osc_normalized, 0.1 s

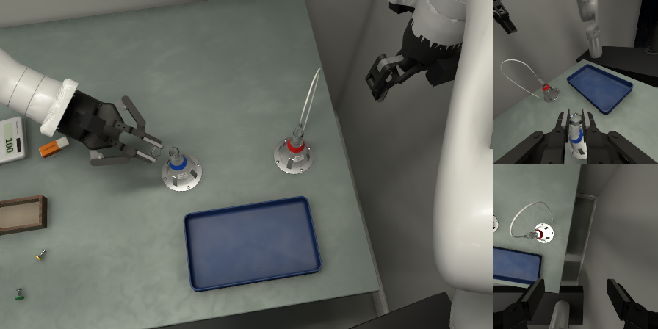R 470 -414 283, 0 0 -100, 0 -100 0, 85. L 559 3 178, -52 -69 -50, -65 70 -29, 18. Camera 196 -62 886, 36 -12 -93, -34 -94 -1

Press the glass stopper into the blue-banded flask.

[0.000, 0.000, 0.000, 0.000, 0.000, 0.000, -1.00, 0.014, -0.019, 0.001, -0.011, 0.080, 0.081, 0.98]
